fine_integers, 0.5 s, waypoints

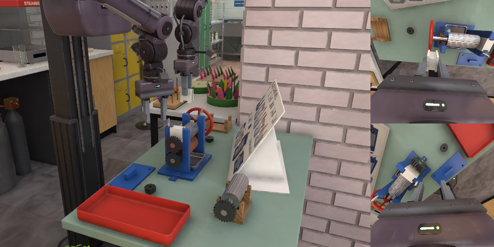R 363 -109 211, 0 0 -100, -56 -83 0, 43. L 358 113 244, 0 1 -100, 9 -100 0, 25. Base. Camera 908 -932 552, -44 83 -35, 88 47 0
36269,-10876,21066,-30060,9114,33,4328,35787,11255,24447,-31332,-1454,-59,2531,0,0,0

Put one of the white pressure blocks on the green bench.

41621,-6456,19110,-31414,-1271,47,4328,30183,15615,14316,-31333,-1461,-45,0,-10,-12,-4
